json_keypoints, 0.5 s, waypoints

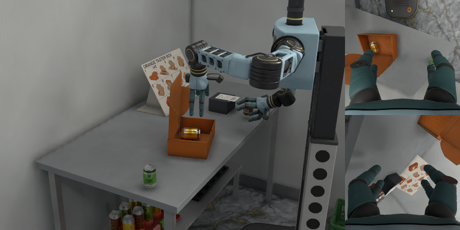R 231 -221 97, 84 -23 -49, 54 46 70, 86, tips 19 -51 131, 19 51 131, -19 51 131, -19 -51 131. L 381 257 311, 0 -26 -97, 1 97 -26, 112, tips 19 66 131, 19 -66 131, -19 -66 131, -19 66 131. Base. Camera 127 1829 922, 21 -90 -38, -98 -22 0
{"right": {"points": [130.6, -192.9, 156.1, 202.3, -245.5, 59.6, 259.8, -196.2, 133.8], "thumb": [18.9, -51.3, 130.8], "index": [18.6, 51.0, 131.3], "middle": [-18.6, 50.7, 130.9], "ring": [-18.6, -50.9, 131.0]}, "left": {"points": [381.2, 288.5, 427.2, 381.6, 320.7, 294.2, 380.0, 193.6, 328.5], "thumb": [18.6, 66.2, 130.8], "index": [18.6, -66.2, 131.2], "middle": [-18.6, -66.4, 131.3], "ring": [-18.6, 66.2, 131.3]}, "base": [0.0, 0.0, 0.000]}

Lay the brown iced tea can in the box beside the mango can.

{"right": {"points": [29.6, -349.9, 145.0, 136.4, -402.5, 90.0, 142.7, -297.6, 103.9], "thumb": [18.9, -51.1, 130.9], "index": [18.6, 50.9, 131.3], "middle": [-18.6, 50.9, 130.8], "ring": [-18.6, -51.2, 131.0]}, "left": {"points": [381.0, 288.2, 427.3, 381.5, 320.6, 294.4, 380.0, 193.4, 328.5], "thumb": [18.6, 66.2, 130.9], "index": [18.6, -66.1, 131.3], "middle": [-18.6, -66.3, 131.4], "ring": [-18.6, 66.1, 131.4]}, "base": [-0.1, 0.0, -0.001]}
